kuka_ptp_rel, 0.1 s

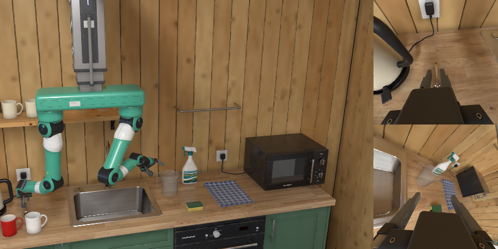R joints 46 -47 147 0 -43 -46, 170 -375 1191, 59 -60 -54, -23 -76 60, 80. L joints 46 -4 82 41 -48 -62, 341 379 995, 72 4 -69, 5 -100 -1, 21. Torso joints 551. Base. Camera -2209 166 2259, 91 -28 -31, -28 -96 2

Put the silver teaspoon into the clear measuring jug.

R: PTP_REL {A1 -0.30, A2 -0.01, A3 -0.01, A4 -0.36, A5 0.02, A6 0.44}
L: PTP_REL {A1 -0.10, A2 1.70, A3 -5.52, A4 3.06, A5 2.72, A6 -4.06}
